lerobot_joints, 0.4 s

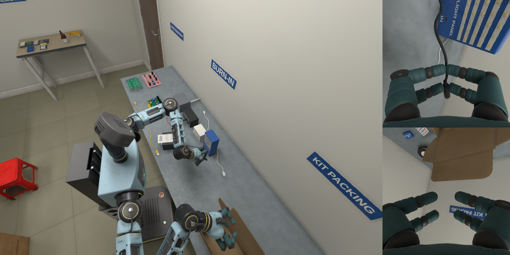R joints 72 92 -39 134 66 -86 -42, 464 -389 392, 77 -27 -58, 24 96 -14, 25, tips 19 -20 109, 19 20 109, -19 20 109, -19 -20 109. L joints 94 27 -106 121 42 -91 -56, 493 70 155, 70 14 -70, 62 37 70, 0, tips 19 5 108, 19 -7 108, -19 -11 108, -19 10 108. Torso joints 686. Base. Camera 268 -447 1146, 16 61 -78, 97 -23 2
{"right_j1.pos": 71.8, "right_j2.pos": 92.0, "right_j3.pos": -38.8, "right_j4.pos": 133.8, "right_j5.pos": 65.6, "right_j6.pos": -85.5, "right_j7.pos": -41.6, "right_grip.pos": 22, "right_thumb_x.pos": 18.6, "right_thumb_y.pos": -20.5, "right_thumb_z.pos": 108.8, "right_index_x.pos": 18.6, "right_index_y.pos": 20.4, "right_index_z.pos": 109.1, "right_middle_x.pos": -18.6, "right_middle_y.pos": 20.4, "right_middle_z.pos": 109.1, "right_ring_x.pos": -18.6, "right_ring_y.pos": -20.5, "right_ring_z.pos": 109.1, "left_j1.pos": 94.1, "left_j2.pos": 27.0, "left_j3.pos": -106.0, "left_j4.pos": 120.6, "left_j5.pos": 41.9, "left_j6.pos": -90.6, "left_j7.pos": -55.8, "left_grip.pos": 0, "left_thumb_x.pos": 18.6, "left_thumb_y.pos": 5.4, "left_thumb_z.pos": 108.3, "left_index_x.pos": 18.6, "left_index_y.pos": -7.2, "left_index_z.pos": 108.4, "left_middle_x.pos": -18.6, "left_middle_y.pos": -11.2, "left_middle_z.pos": 107.6, "left_ring_x.pos": -18.6, "left_ring_y.pos": 10.5, "left_ring_z.pos": 107.8, "t1.pos": 685.8, "forward.pos": 0.0, "left.pos": 0.0, "turn_left.pos": 0.0}

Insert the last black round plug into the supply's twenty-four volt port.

{"right_j1.pos": 71.8, "right_j2.pos": 92.0, "right_j3.pos": -38.8, "right_j4.pos": 133.7, "right_j5.pos": 65.7, "right_j6.pos": -85.6, "right_j7.pos": -41.6, "right_grip.pos": 22, "right_thumb_x.pos": 18.6, "right_thumb_y.pos": -20.2, "right_thumb_z.pos": 108.0, "right_index_x.pos": 18.6, "right_index_y.pos": 20.5, "right_index_z.pos": 108.7, "right_middle_x.pos": -18.6, "right_middle_y.pos": 20.5, "right_middle_z.pos": 108.7, "right_ring_x.pos": -18.6, "right_ring_y.pos": -20.5, "right_ring_z.pos": 108.7, "left_j1.pos": 96.5, "left_j2.pos": 55.6, "left_j3.pos": -117.7, "left_j4.pos": 137.0, "left_j5.pos": 20.3, "left_j6.pos": -83.4, "left_j7.pos": -45.3, "left_grip.pos": 0, "left_thumb_x.pos": 18.6, "left_thumb_y.pos": -1.0, "left_thumb_z.pos": 103.5, "left_index_x.pos": 18.6, "left_index_y.pos": 2.4, "left_index_z.pos": 101.5, "left_middle_x.pos": -18.6, "left_middle_y.pos": -2.2, "left_middle_z.pos": 101.6, "left_ring_x.pos": -18.6, "left_ring_y.pos": 2.0, "left_ring_z.pos": 102.1, "t1.pos": 685.5, "forward.pos": 0.0, "left.pos": 0.0, "turn_left.pos": 0.0}
